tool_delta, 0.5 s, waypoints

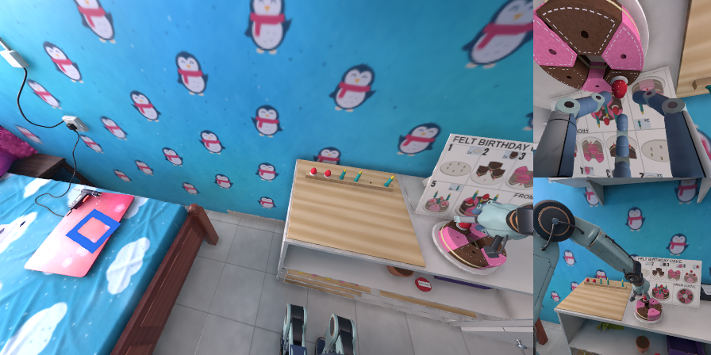R 639 505 254, 32 83 45, -45 -29 85, 36, tips 0 -26 147, 23 13 147, -22 13 147. Base. Camera 615, 0 77 64, 100 0 0

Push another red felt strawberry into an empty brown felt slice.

R535593466496506488502t500499500i501501500m499501500 B500500500
